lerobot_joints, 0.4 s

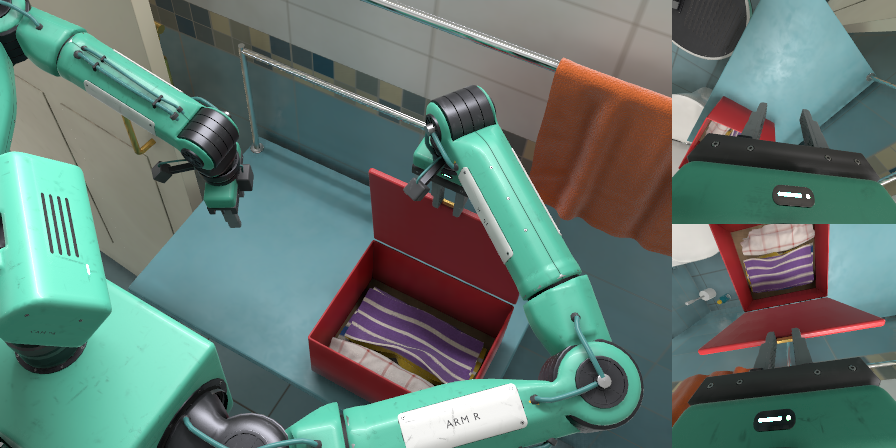R joints 96 48 -77 103 -86 103 -126, 586 -248 391, 8 0 -100, -2 100 0, 24. L joints 108 33 -106 124 91 -77 30, 466 90 280, 13 1 -99, 86 50 12, 50. Torso joints 689. Base. Camera -87 -480 1328, 48 31 -82, 53 -85 -1
{"right_j1.pos": 95.6, "right_j2.pos": 48.1, "right_j3.pos": -77.4, "right_j4.pos": 103.1, "right_j5.pos": -86.2, "right_j6.pos": 102.5, "right_j7.pos": -125.5, "right_grip.pos": 22, "left_j1.pos": 107.8, "left_j2.pos": 32.6, "left_j3.pos": -105.9, "left_j4.pos": 124.1, "left_j5.pos": 91.0, "left_j6.pos": -77.0, "left_j7.pos": 30.4, "left_grip.pos": 45, "t1.pos": 689.0, "forward.pos": 0.0, "left.pos": 0.0, "turn_left.pos": 0.0}

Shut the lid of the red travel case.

{"right_j1.pos": 94.4, "right_j2.pos": 51.9, "right_j3.pos": -76.6, "right_j4.pos": 111.6, "right_j5.pos": -84.6, "right_j6.pos": 102.4, "right_j7.pos": -120.9, "right_grip.pos": 14, "left_j1.pos": 107.7, "left_j2.pos": 32.6, "left_j3.pos": -105.9, "left_j4.pos": 124.0, "left_j5.pos": 91.0, "left_j6.pos": -77.0, "left_j7.pos": 30.3, "left_grip.pos": 45, "t1.pos": 689.0, "forward.pos": 0.0, "left.pos": 0.0, "turn_left.pos": 0.0}
